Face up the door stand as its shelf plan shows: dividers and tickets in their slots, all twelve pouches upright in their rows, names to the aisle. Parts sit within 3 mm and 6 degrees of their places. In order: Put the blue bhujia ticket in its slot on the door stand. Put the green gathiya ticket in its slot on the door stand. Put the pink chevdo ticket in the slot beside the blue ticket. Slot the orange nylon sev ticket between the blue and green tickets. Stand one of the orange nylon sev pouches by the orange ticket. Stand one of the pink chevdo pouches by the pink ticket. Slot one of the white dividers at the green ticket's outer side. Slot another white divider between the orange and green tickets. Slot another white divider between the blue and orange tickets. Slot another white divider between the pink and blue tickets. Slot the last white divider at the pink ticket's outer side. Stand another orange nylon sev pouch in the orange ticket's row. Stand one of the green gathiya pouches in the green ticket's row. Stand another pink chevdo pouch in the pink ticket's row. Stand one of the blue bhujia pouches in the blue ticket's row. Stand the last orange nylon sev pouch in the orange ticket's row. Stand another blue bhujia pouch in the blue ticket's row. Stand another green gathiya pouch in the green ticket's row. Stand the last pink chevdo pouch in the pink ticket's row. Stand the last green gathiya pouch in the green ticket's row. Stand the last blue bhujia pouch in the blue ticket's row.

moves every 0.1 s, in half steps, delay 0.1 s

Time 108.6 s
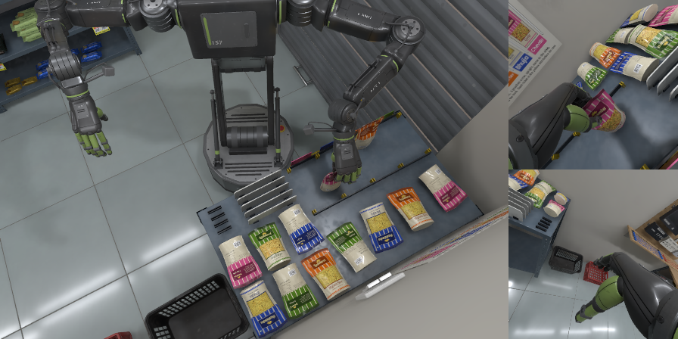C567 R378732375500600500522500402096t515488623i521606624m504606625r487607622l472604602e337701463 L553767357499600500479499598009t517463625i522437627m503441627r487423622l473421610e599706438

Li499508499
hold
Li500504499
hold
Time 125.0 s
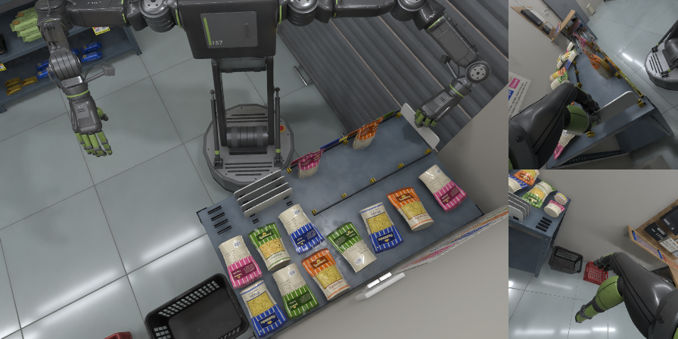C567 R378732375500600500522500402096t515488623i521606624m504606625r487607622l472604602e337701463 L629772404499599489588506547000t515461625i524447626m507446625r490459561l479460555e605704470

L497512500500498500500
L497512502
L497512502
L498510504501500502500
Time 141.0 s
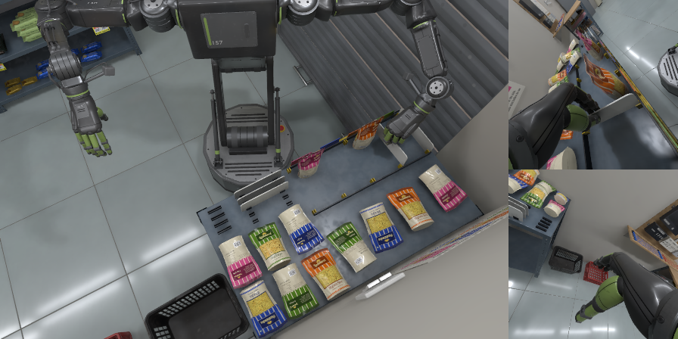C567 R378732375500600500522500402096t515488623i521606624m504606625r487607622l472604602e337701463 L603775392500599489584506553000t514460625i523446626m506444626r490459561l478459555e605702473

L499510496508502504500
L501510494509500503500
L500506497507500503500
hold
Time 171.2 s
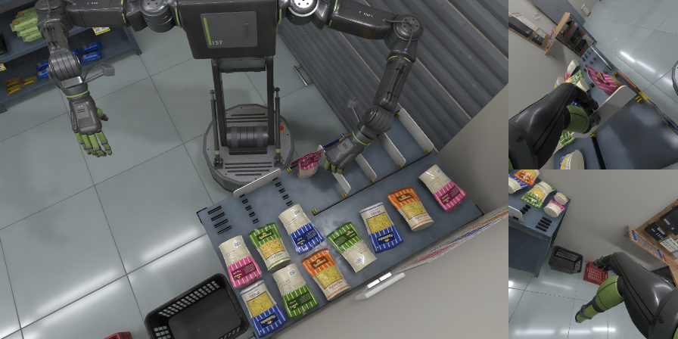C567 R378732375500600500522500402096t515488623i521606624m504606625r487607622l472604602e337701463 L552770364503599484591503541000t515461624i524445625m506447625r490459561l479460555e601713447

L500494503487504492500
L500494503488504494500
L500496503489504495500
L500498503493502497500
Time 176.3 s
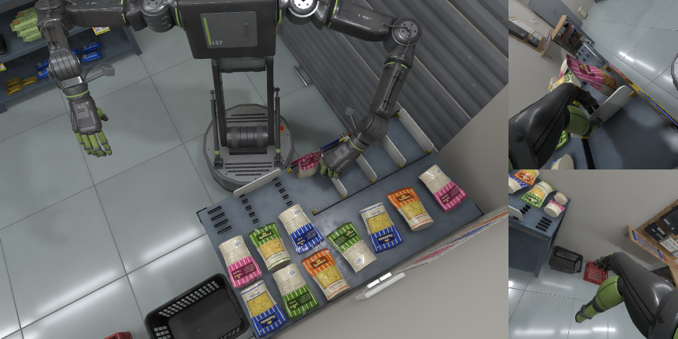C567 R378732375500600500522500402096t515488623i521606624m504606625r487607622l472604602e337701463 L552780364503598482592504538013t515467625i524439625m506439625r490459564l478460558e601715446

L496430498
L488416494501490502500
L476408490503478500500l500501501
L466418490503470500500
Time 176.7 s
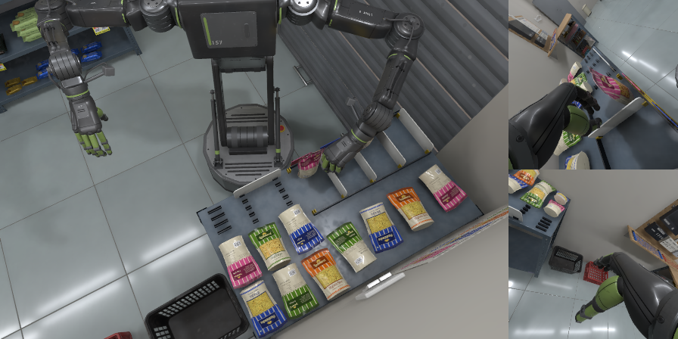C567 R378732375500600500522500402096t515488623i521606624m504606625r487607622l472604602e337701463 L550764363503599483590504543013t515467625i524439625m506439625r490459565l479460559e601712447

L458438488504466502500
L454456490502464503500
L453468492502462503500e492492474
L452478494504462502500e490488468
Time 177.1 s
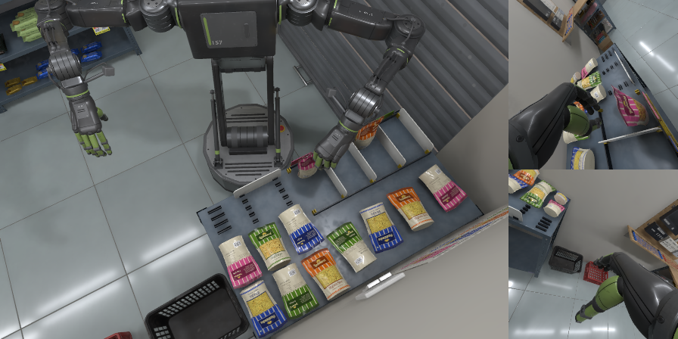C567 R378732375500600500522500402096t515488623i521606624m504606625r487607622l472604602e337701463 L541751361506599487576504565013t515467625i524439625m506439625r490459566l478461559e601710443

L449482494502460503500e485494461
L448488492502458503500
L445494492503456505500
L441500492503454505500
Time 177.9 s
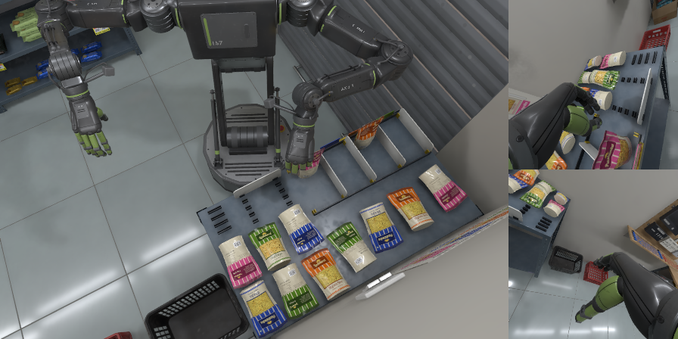C567 R378732375500600500522500402096t515488623i521606624m504606625r487607622l472604602e337702463 L516749358506600496520503598013t515467625i524439625m506439625r490459566l478461559e589711421

L427534493499442506500
L423546495499442506500
L424558497499442506500e393536438
L433568498499450506500
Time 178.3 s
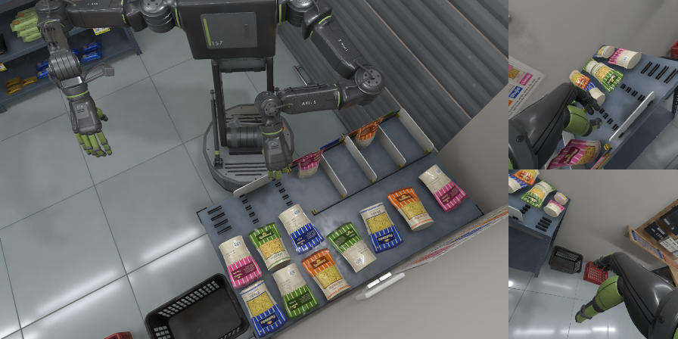C567 R378732375500600500522500402096t515488623i521606624m504606625r487607622l472604602e337702463 L500758356503600498477502597013t515467625i524439625m506439625r490459566l478461559e570717404

L448574499498464504500
L471570501498480501500
L490558502498492501500
L498548504
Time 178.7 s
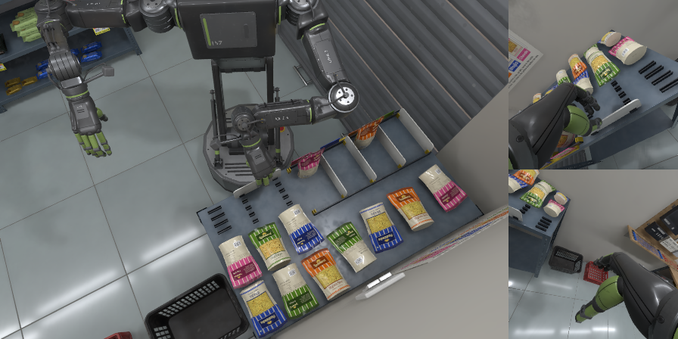C567 R378732375500600500522500402096t515488623i521606624m504606625r487607622l472604602e337702463 L490773355501600498455502589013t515467625i524439625m506439625r490459566l478461559e553726398

L501540502
L501528502500500500500
L501512502
hold
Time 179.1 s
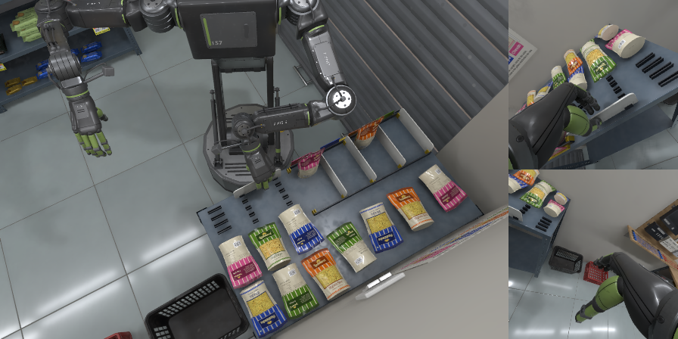C567 R378732375500600500522500402096t515488623i521606624m504606625r487607622l472604602e337702463 L489780356501600498454502589013t515467625i524439625m506439625r490459566l478461559e552731399

L501500502
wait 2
Lt500494500i500505500m501505500
hold
Lt500494500i500505500m500505500
Lt500494500i500505500m500505500
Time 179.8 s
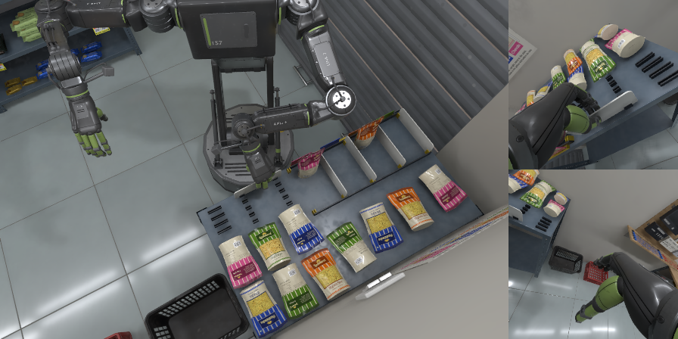C567 R378732375500600500522500402096t515488623i521606624m504606625r487607622l472604602e337702463 L489780356501600498454502589004t515462625i524443625m507444625r490459566l478461559e552731399

Li500505500m500505500
Lt500496498i499501499m500501499
L501492502t500494497i499501498m499501498r500500498l501500498e502488496
L501474502i499501499r500500497
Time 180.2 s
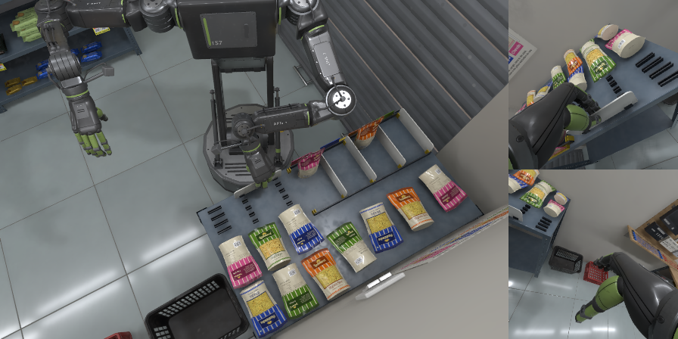C567 R378732375500600500522500402096t515488623i521606624m504606625r487607622l472604602e337702463 L489780356501600498454502589000t515461625i524446626m507445626r490459566l478461559e552731399

L501454502l501500497
L501440502t501496499r500500497
L501438502
L503446500500502500500r500499498l500499499
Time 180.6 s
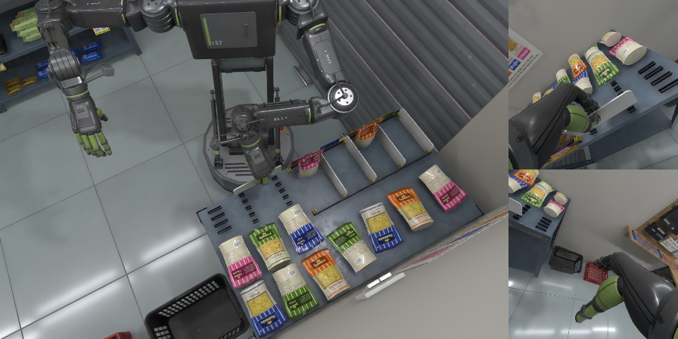C567 R378732375500600500522500402096t515488623i521606624m504606625r487607622l472604602e337702463 L489770355501600498454502589000t515460624i523445626m506445625r490460562l479461556e552726398

L507458500500508500500
L514466500500518500500
L522470497500528497500e541470510
L528466495500540497500
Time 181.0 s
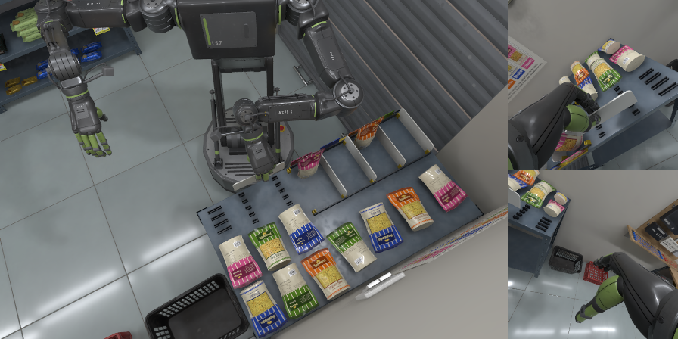C567 R378732375500600500522500402096t515488623i521606624m504606625r487607622l472604602e337702463 L491761355501600498463502593000t515460624i523445626m506445625r490459561l479460555e555722397

L534462493500548497500
L539460493499554498500
L540460491499558498500
L540462491499558498500
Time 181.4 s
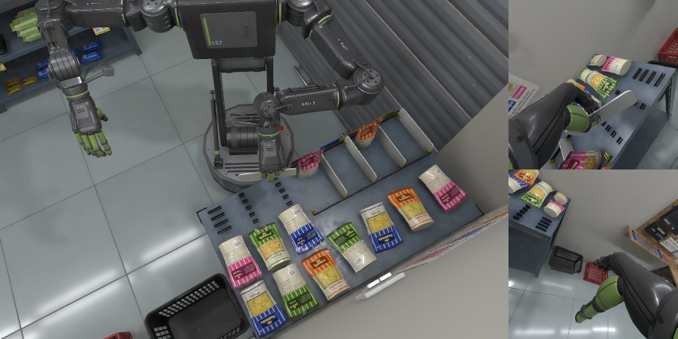C567 R378732375500600500522500402096t515488623i521606624m504606625r487607622l472604602e337701463 L499753353502600497499503600000t515460624i523445626m506445625r490459561l479460555e568715403

L540464491499558498500
L539466493499556498500
L539470493496554498500e542482539
L536472492496552498500e532484532
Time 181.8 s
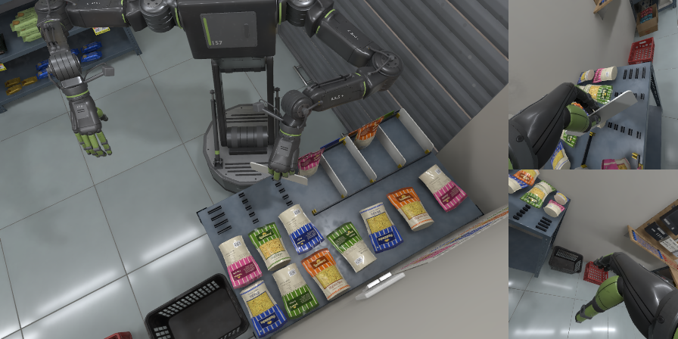C567 R378732375500600500522500402096t515488623i521606624m504606625r487607622l472604602e337701463 L507745351502600495541504591000t515460624i523445626m506445625r490459561l479460555e581711412

L534476493497550500500e527486528
L533480494497548500500e519494521
Re500498500 L533484494497546500500
L530488494499544498500
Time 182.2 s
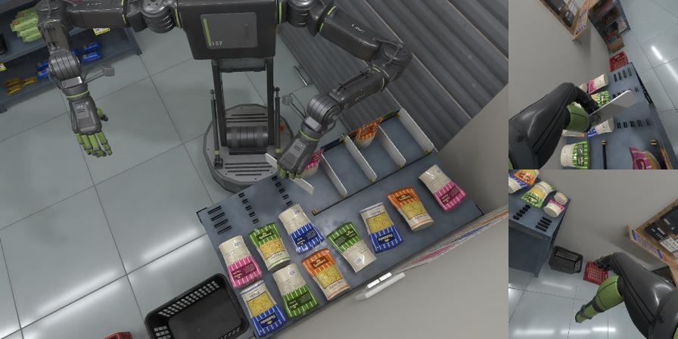C567 R378732375500600500522500402096t515488623i521606624m504606625r487607622l472604602e337702463 L514740349500600492571506570000t515460624i523445626m506445625r490459561l479460555e587708418

L529494492497540500500
L524508496499534498500
L518518497497524500500
L508536501500514500500
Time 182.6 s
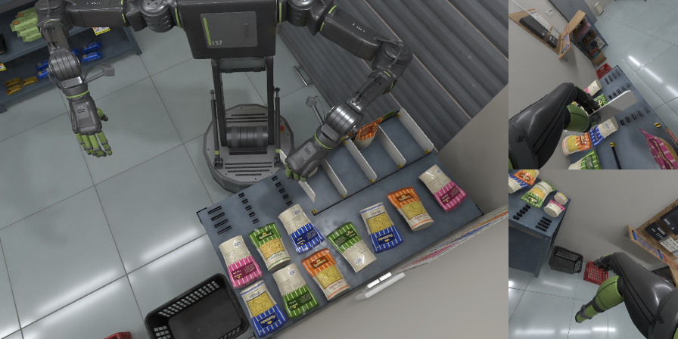C567 R378732375500600500522500402096t515488623i521606624m504606625r487607622l472604602e337701463 L519740347498599490587506548000t515460624i523445626m506445625r490459561l479460555e588709419

L504556502
L501566502
L502572503
L505566504
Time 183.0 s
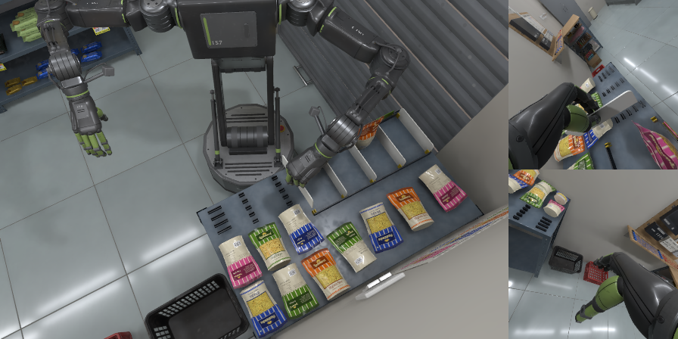C567 R378732375500600500522500402096t515488623i521606624m504606625r487607622l472604602e337701463 L520752347498600491589506545000t515460624i523445626m506445625r490459561l479460555e588714420

L509560506t499496499i500503499
L517556510497500500500
L525544514
L529528517
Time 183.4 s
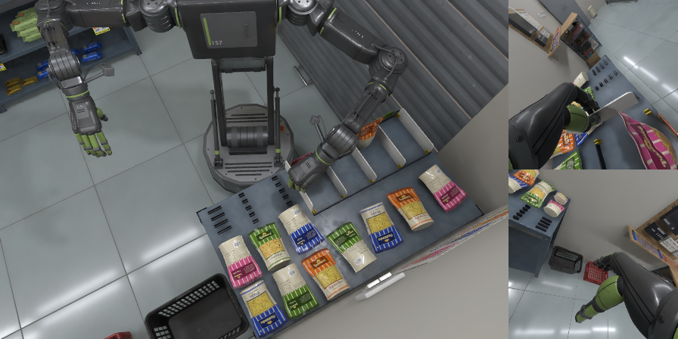C567 R378732375500600500522500402096t515488623i521606624m504606625r487607622l472604602e337701463 L523765348498599490589506545000t514460625i524446625m506445625r490459561l479460555e589719423

L522514514
L510504508
hold
hold
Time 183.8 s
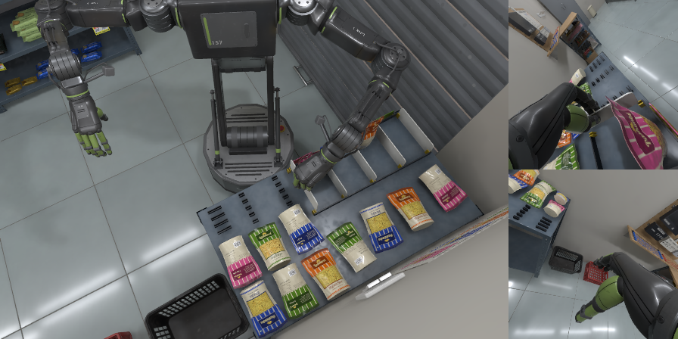C567 R378732375500600500522500402096t515488623i521606624m504606625r487607622l472604602e337701463 L526768350498599489589507545000t514460625i524446625m506445625r490459561l479460555e591720427

hold
hold
Lt501495499
hold
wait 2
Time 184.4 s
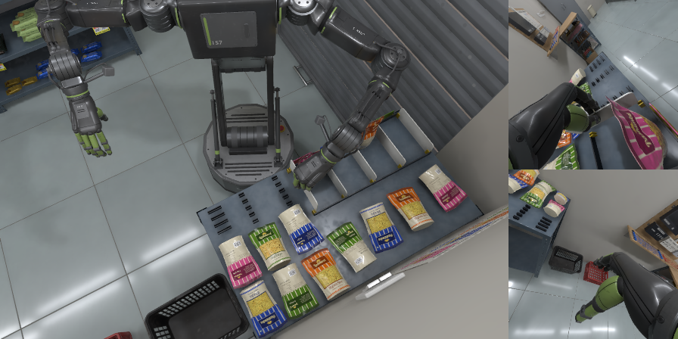C567 R378732375500600500522500402096t515488623i521606624m504606625r487607622l472604602e337701463 L526768350498599490589506545000t515460625i524446625m506445625r490459561l479460555e591720427

L501508504502496499500
L501518504502490499500
L501520504
L501514502500496500500
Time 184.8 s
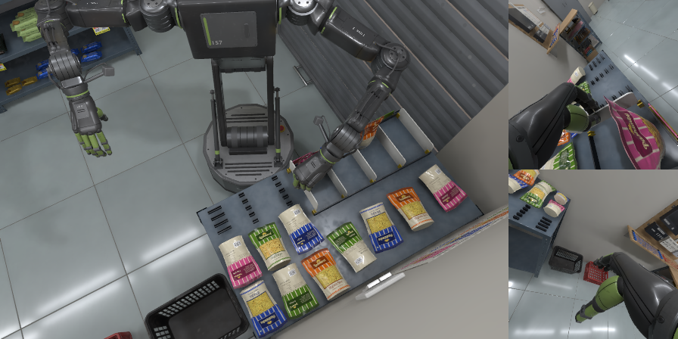C567 R378732375500600500522500402096t515488623i521606624m504606625r487607622l472604602e337701463 L526770351499600490588505548000t515460625i524446625m506445625r490459561l479460555e591720427

L500514500500496500500
L498514501500496500500
L497512502
L498510504
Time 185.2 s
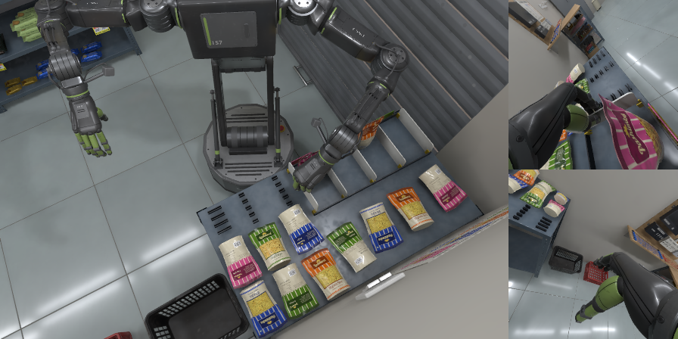C567 R378732375500600500522500402096t515488623i521606624m504606625r487607622l472604602e337701463 L526773351499600491586505551000t515460625i524446625m506445625r490459561l479460555e591721427

L499510506503502500500
L501508504504502502500
L498508501504502502500
L499506498504502502500
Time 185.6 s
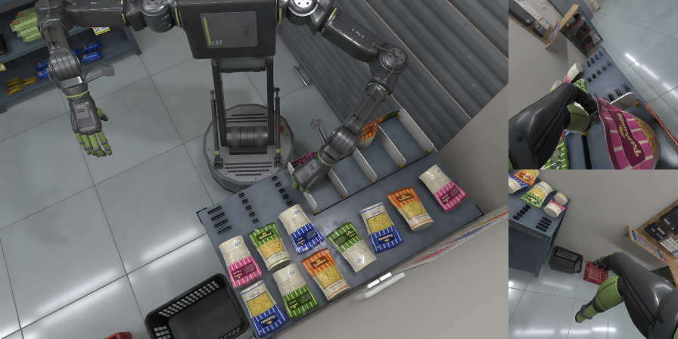C567 R378732375500600500522500402096t515488623i521606624m504606625r487607622l472604602e337701463 L526775351499600492586505550000t515460625i524446625m506445625r490459561l479460555e590722427

L502508496508502504500
L505510497509500506500
L502508499
hold
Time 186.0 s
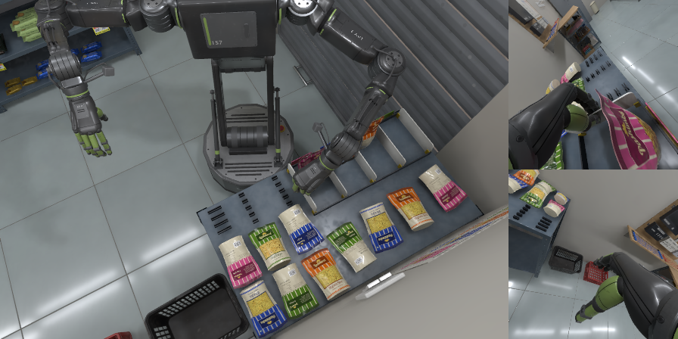C567 R378732375500600500522500402096t515488623i521606624m504606625r487607622l472604602e337701463 L526777351496600497587505550000t515460625i524446625m506445625r490459561l479460555e589724426

L501500502
hold
L501500502502500499500
hold
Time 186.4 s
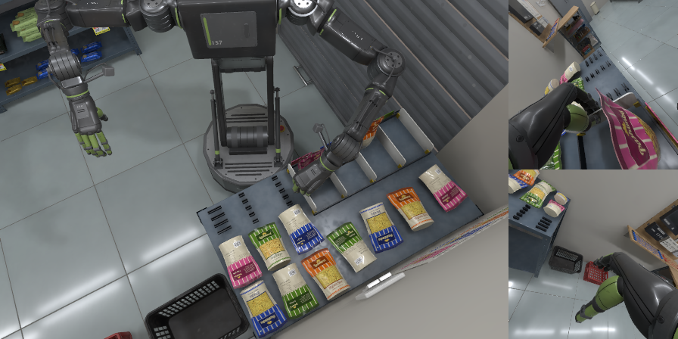C567 R378732375500600500522500402096t515488623i521606624m504606625r487607622l472604602e337701463 L526778351495600498587505550000t515460625i524446625m506445625r490459561l479460555e589724426

L500500500500500500500
hold
hold
L501506502
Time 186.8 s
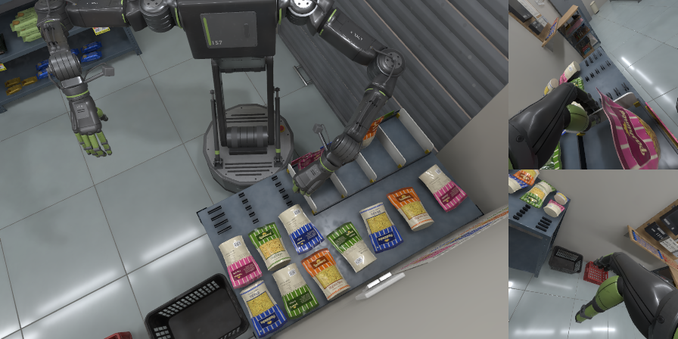C567 R378732375500600500522500402096t515488623i521606624m504606625r487607622l472604602e337701463 L526778351496600499587505550000t515460625i524446625m506445625r490459561l479460555e589724425

L501512502
L501514502
L501514502
hold
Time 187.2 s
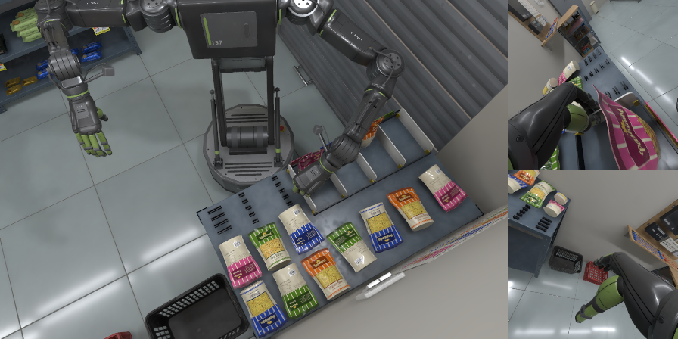C567 R378732375500600500522500402096t515488623i521606624m504606625r487607622l472604602e337701463 L526780351496600498587505550000t515460625i524446625m506445625r490459561l479460555e588725425

hold
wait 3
Lt501498499i499501500m500501500
Lt501500500i500501500m500501500
Lt500502500i500498500m500498500
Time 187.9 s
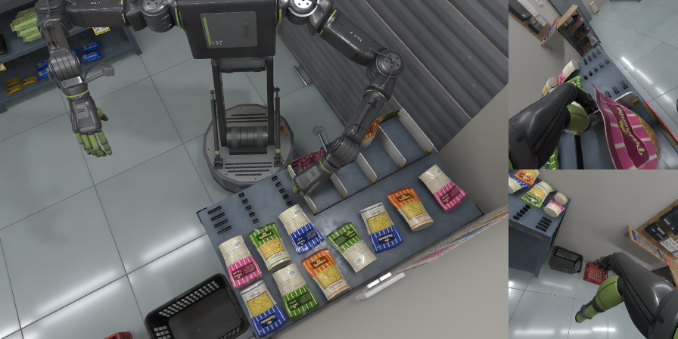C567 R378732375500600500522500402096t515488623i521606624m504606625r487607622l472604602e337701463 L526781351496600498587505550000t515460625i524445626m506445625r490459561l479460555e588725425

Lt500504500i500496500m500495500
Lt500510500i501488501m500490500r500500501l500500501
Lt500508500i500493500m500494500r500500502l500500502
hold
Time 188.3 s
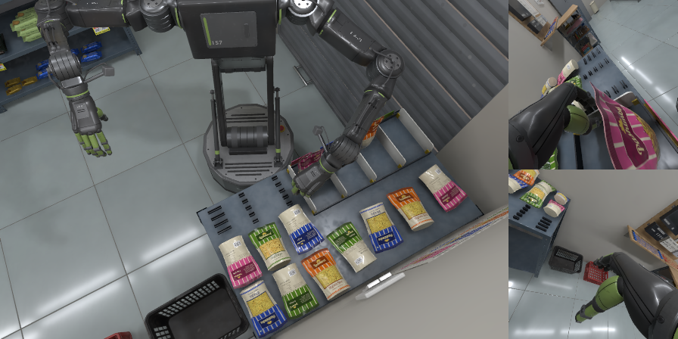C567 R378732375500600500522500402096t515488623i521606624m504606625r487607622l472604602e337701463 L526781351496600499587505550015t515467625i524437626m506437625r490459561l478460556e588725425

Lr500500502l500500502
Lr500500502
Lr500500502
R509498496500496500500 L498490501l501500501
R525492487500492500500 L500472503r500501501e506480498
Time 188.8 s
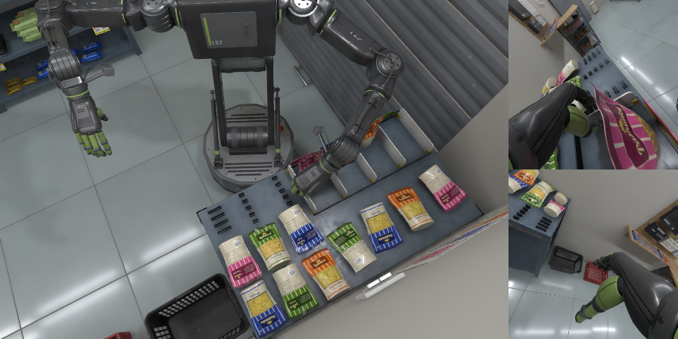C567 R378732375500600500522500402096t515488623i521606624m504606625r487607622l472604602e337701463 L526781351496600498587505550019t515470625i524437626m506436625r490459564l478460558e588725425

R549488476500484500500 L502458499r500501501l500501501
R571490462500476500500 L501450492500498500500l500501501
R581494456500472500500 L499438491500492500500
R583500454500472500500e525518410 L498418494500484500500
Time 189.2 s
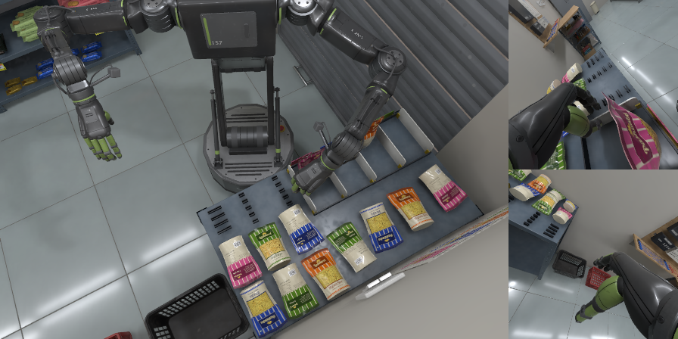C567 R387730369500600500533500406096t515488623i521606624m504606625r487607622l472604602e338703452 L526773350496600498586505550019t515470625i524437626m506436625r490460566l478461559e589721425

R568508465500478500500 L499404508502474499500
R546516478497484500500 L497398524502466496500
R523514491497492500500 L495400538502462496500
L492406545502458499500
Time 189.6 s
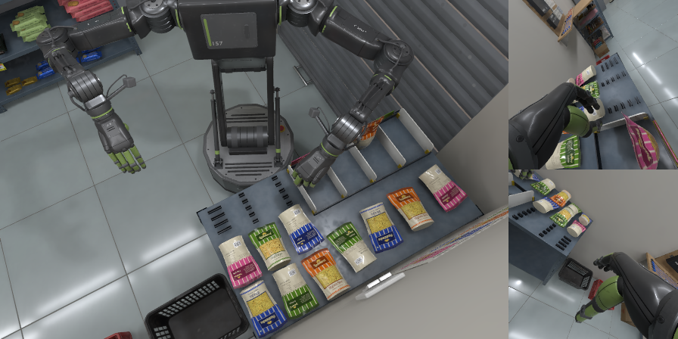C567 R402732361500600500549500413096t515488623i521606624m504606625r487607622l472604602e342706437 L526753351497600499576503565019t515470625i524437626m506436625r490460566l478461560e592714426

L492422545502460499500
L493438542503464498500e509466509
L490458534504472499500
L488476525503482500500
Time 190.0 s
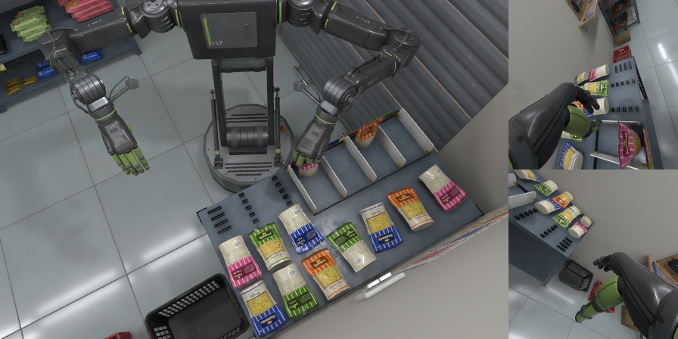C567 R403733361500600500550500413096t515488623i521606624m504606625r487607622l472604602e343706436 L524736360500600499554501584019t515470625i524437626m506436625r490460566l478461560e594706429

L490490517500490500500
hold
L498500504
hold
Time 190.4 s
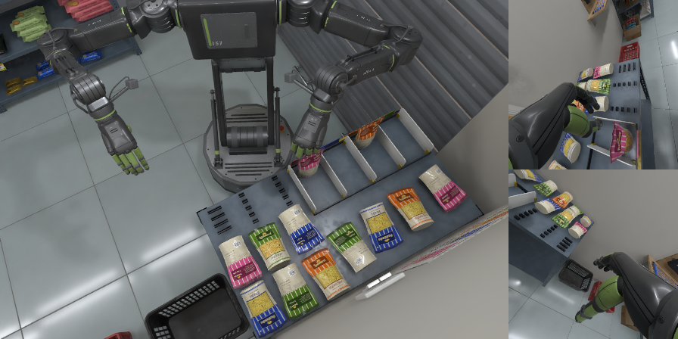C567 R403732361500600500550500413096t515488623i521606624m504606625r487607622l472604602e343706436 L522733364500600500546500589019t515470625i524437626m506436625r490460566l478461560e594704429

hold
hold
hold
L500500503
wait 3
B501500502
B502500508
B503499517
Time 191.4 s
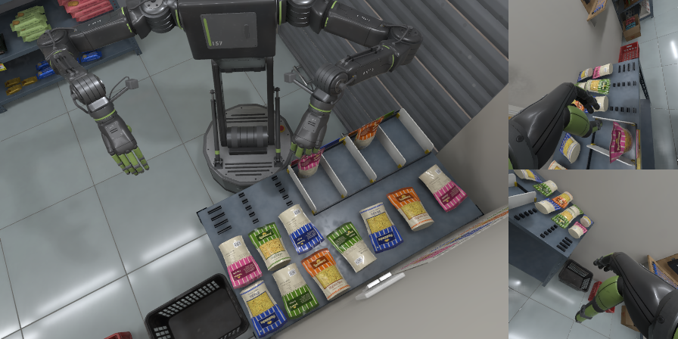C567 R403732361500600500550500413096t515488623i521606624m504606625r487607622l472604602e343706436 L522733364500600500546500589019t515470625i524437626m506436625r490460566l478461560e594704429

R501500502 B505499526
B507499534
B509499543
B511498550
